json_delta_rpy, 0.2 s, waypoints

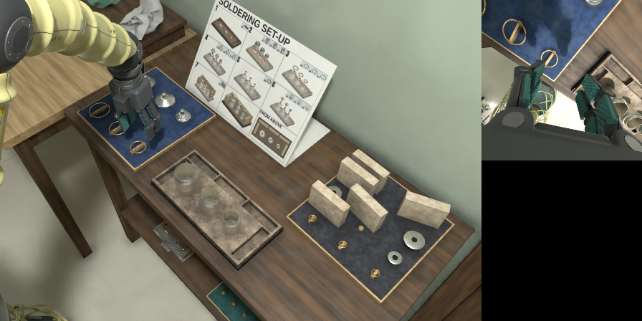R 657 -38 135, 0 -1 -100, 20 -98 1, 63. Camera 199 -687 977, 49 36 -79, 60 -80 0

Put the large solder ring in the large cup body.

{"arm": {"position": {"x": 4.0, "y": 42.2, "z": 1.9}, "rotation": {"roll": 0.6, "pitch": -0.2, "yaw": -5.8}, "grip": 0.59}}
